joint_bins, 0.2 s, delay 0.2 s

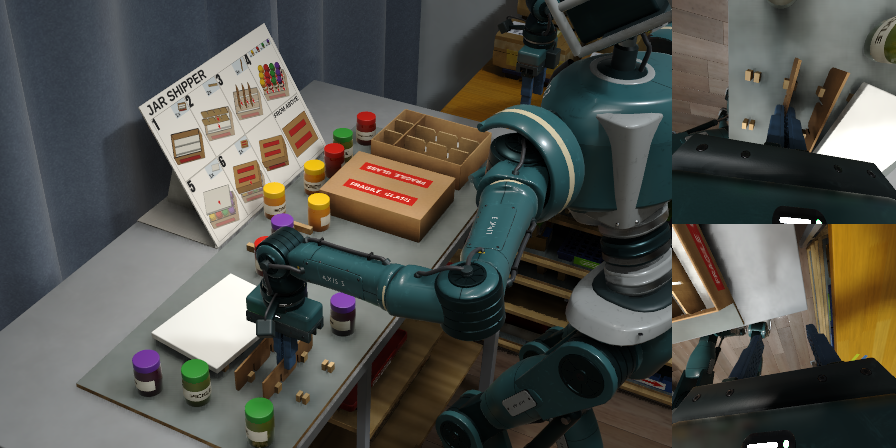R joints 121 66 -123 120 -81 81 35, 383 -290 125, 0 0 -100, 26 -96 0, 60. L joints 95 120 -103 110 84 -82 -83, 200 578 48, 0 0 -100, 96 29 0, 3. Torso joints 359. Base. Camera -685 1322 1120, 59 -57 -58, -70 -72 0

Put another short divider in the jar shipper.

128 128 128 128 128 128 128 139 130 129 131 129 129 123 128 0 128 128 128 128
